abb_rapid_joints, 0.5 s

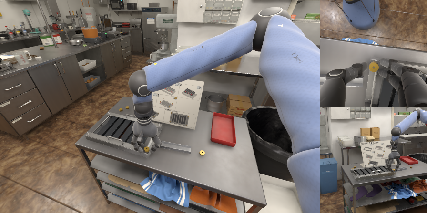R joints 110 23 -112 123 -68 8 122, 591 -19 63, -1 0 -100, 39 92 0, 30, tips 0 -27 176, 15 26 178, -15 25 178. Torso joints 652. Head -9 35. Camera 144 -18 634, 80 -12 -58, -15 -99 0
MoveAbsJ [109.9,22.6,-112.4,123.0,-67.9,8.0,121.6], vmax, fine, tool0;
g_MoveTo 30.3;
Set_thumb [0.0,-27.0,176.1];
Set_index [15.2,26.2,178.2];
Set_middle [-15.2,25.4,178.3];
Set_torso [652.2];
Set_head [-8.8,35.4];

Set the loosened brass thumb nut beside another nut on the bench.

MoveAbsJ [110.0,22.3,-112.6,122.7,-68.2,8.4,120.7], vmax, fine, tool0;
g_MoveTo 19.9;
Set_thumb [0.0,-23.0,177.1];
Set_index [15.2,20.0,178.2];
Set_middle [-15.2,18.2,178.3];
